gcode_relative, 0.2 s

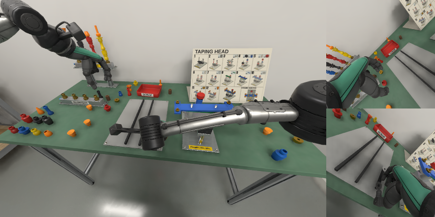R 414 75 15, 0 0 -100, 100 1 0, 19, tips 17 23 106, 17 70 107, 6 44 75, -10 40 67, -21 39 60. L 527 305 214, -1 1 -100, -99 17 1, 56, tips 15 -11 125, 24 -82 126, 6 -82 125, -10 -40 66, -22 -39 59. Base. Head 7 31. Camera 165 11 408, 75 10 -65, 12 -99 -2

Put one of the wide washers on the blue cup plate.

T1 G91 G1 X-0.1 Y0.7 Z-4.7 A0.0 B0.0 C0.0 S18.7
